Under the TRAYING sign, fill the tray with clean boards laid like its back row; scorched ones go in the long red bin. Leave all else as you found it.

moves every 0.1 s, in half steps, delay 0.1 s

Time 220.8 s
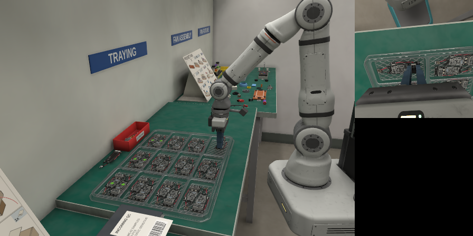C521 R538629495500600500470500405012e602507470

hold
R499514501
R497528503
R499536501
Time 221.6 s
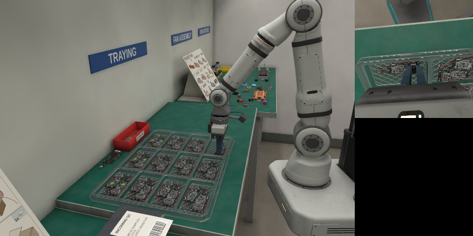C521 R538636495500600500470500405012e596508472

hold
R500500500500500500513
hold
hold
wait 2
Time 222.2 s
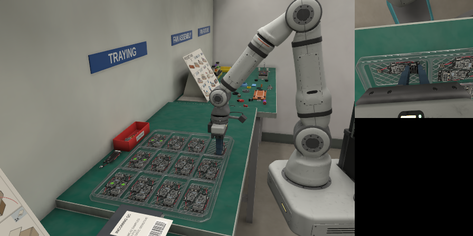C521 R538636495500600500470500405024e596508472

hold
R500490500
R500474500
R493454501
R477438502501500501500
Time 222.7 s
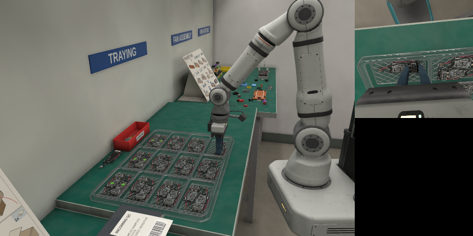C521 R538634495500600500470500405025e598508472

R447440504503500503500
R411456505501500504500
R382478506501502504500
R366492510503502506500
